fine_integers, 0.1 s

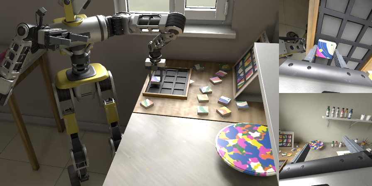R 432 -43 532, 65 76 -7, 74 -60 31, 110. L 51 410 45, 0 0 -100, 55 83 0, 53. Base. Camera 1419 -150 946, -79 26 -56, 35 94 -6
43215,-4330,53206,-17132,-11480,-18521,11000,5078,41039,4547,-9085,-30061,13,5316,0,0,0

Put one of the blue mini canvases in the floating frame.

43212,-4307,53210,-17133,-11482,-18521,11000,5086,41058,3383,-9097,-30062,10,5000,-20,-3,0
